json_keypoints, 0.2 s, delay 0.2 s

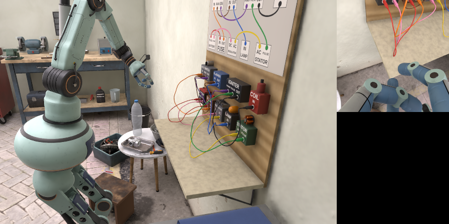R 357 262 200, 65 -36 -67, -59 -79 -16, 26, tips 0 29 103, 15 9 146, -15 9 147. Base. Camera 329 -1035 547, 9 92 -37, 100 -9 1
{"arm": {"points": [277.9, 304.9, 280.0, 370.3, 280.2, 203.9, 342.7, 243.7, 196.4], "thumb": [0.0, 28.8, 102.8], "index": [14.9, 9.0, 146.4], "middle": [-15.1, 8.6, 146.7]}, "base": [0.0, 0.0, 0.000]}

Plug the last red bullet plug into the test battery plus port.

{"done": true}
